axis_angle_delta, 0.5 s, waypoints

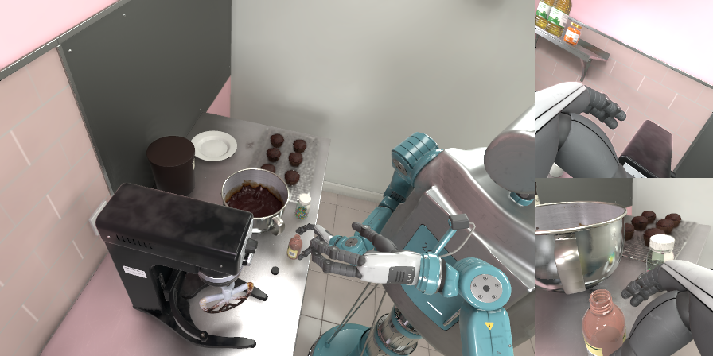R 224 -361 71, 58 -32 -75, -48 -88 1, 91, tips 15 -7 124, 21 98 126, 4 99 126. L 406 -85 583, 14 -94 -32, -99 -10 -13, 88, tips 15 4 124, 21 -98 125, 4 -98 125. Camera 715 150 1076, -37 -60 -71, -89 46 8

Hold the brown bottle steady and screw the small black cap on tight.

right position: 2.0 1.8 7.6; rotation: -0.01 0.66 0.75 16.1; gripper: 9.3; thumb: 0.0 -0.1 0.0; index: 0.0 0.3 0.0; middle: 0.0 0.2 0.0
left position: -2.2 -2.0 -14.2; rotation: 0.25 0.20 -0.95 14.6; gripper: 8.9; thumb: 0.0 0.1 0.0; index: 0.0 0.0 0.0; middle: 0.0 0.0 0.0
